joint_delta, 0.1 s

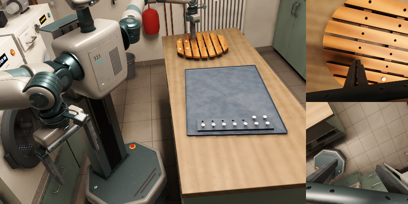R joints -5 113 17 123 -65 87 -143, 402 -450 243, 0 0 -100, 0 -100 0, 128. L joints 75 123 -89 91 -82 78 19, 132 823 69, 0 0 -100, 79 -62 0, 3. Torso joints 670. Base. Camera 901 -672 791, -51 62 -60, 82 56 -12

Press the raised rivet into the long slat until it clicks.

L502501498499502498497503 B500500500
